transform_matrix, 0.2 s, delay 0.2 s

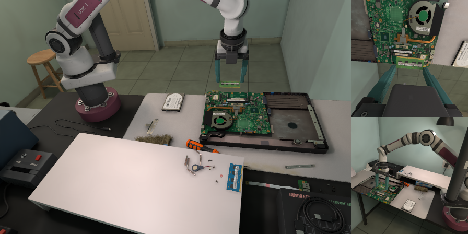R 136 496 104, -17 6 -98, -37 -93 1, 67. Camera 688 275 513, -72 2 -69, 17 98 -14
matrix: 0.913 -0.369 -0.172 0.136 -0.365 -0.929 0.057 0.496 -0.181 0.011 -0.983 0.104; gripper: 0.067

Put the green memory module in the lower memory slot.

matrix: 0.910 -0.369 -0.191 0.101 -0.361 -0.929 0.076 0.541 -0.205 -0.001 -0.979 0.058; gripper: 0.057
